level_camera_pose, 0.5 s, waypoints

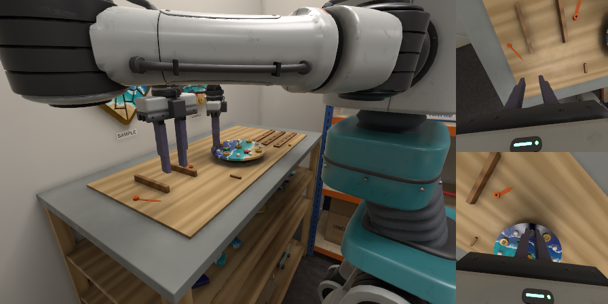R -52 266 835, 0 100 0, 5 0 100, 14. L -136 213 499, 0 100 0, 68 0 73, 37. Base. Camera 334, -1 35 94, 100 2 0
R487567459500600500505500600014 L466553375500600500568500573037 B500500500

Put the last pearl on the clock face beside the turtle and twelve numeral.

R487568459500600501505499600000
